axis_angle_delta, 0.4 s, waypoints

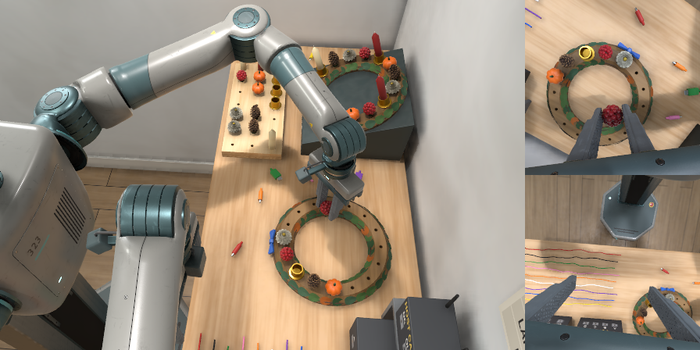R 413 -102 378, 0 0 -100, 0 100 0, 128. L 648 227 158, 0 0 -100, -69 72 0, 35. Base. Camera 578 -341 1091, -9 57 -82, 99 14 -1

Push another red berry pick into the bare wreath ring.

right position: 0.0 -0.1 0.0; rotation: 0.82 0.57 0.05 0.1
left position: 8.1 -13.2 -1.5; rotation: 0.01 -0.29 -0.96 1.3; gripper: 2.9
base: 0.0 0.0 0.0
